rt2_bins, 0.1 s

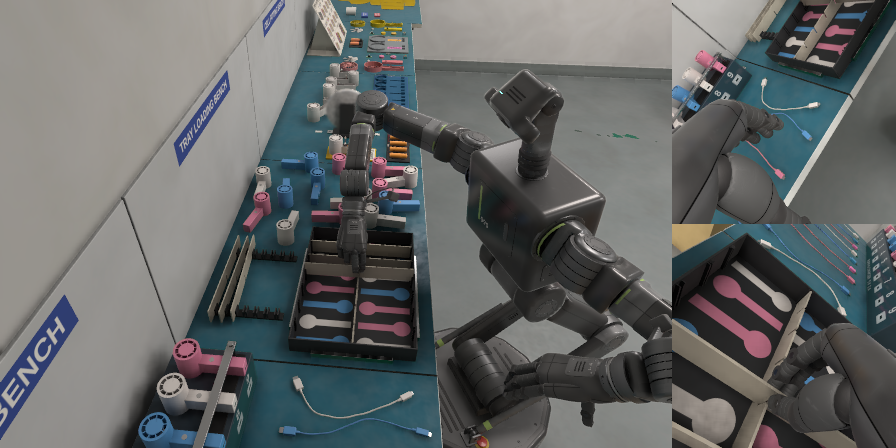R 407 -111 849, 0 6 -100, 35 93 6, 0, tips 15 41 125, 24 54 125, 6 54 125, -10 43 56, -22 42 51. L 276 440 1030, 0 0 -100, -62 78 -1, 96, tips 15 12 123, 21 -106 124, 4 -106 125, -13 -107 122, -28 -104 102. Base. Camera 727 725 1736, -23 -74 -64, -96 29 0

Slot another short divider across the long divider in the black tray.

0 128 128 128 128 128 128 255 128 128 128 128 128 128 128 128 128 128 128 128 128 128 128 128 128 128 128 128 128 0 128 128 128 128 128 128 128 128 128 128 128 128 128 128 128 128 128 128
